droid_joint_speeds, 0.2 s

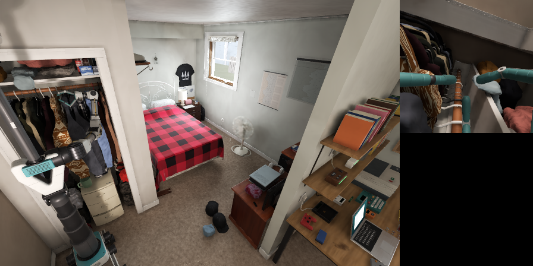R joints 75 28 10 78 108 -96 -9, 623 -222 1104, 18 98 9, 22 -12 97, 38, tips 0 -26 167, 22 13 167, -22 13 167. Torso joints 531. Base. Camera -1270 -211 1580, 64 -59 -50, -67 -74 2

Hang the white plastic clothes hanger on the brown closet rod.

[-0.18, 0.06, 0.11, 0.55, 0.13, 0.10, 0.40, 0.74, 0.000, -0.029, 0.012, 0.027, 0.018, 0.014, -0.024, 0.015, 0.014, 0.000, 0.000, 0.000, 0.00]
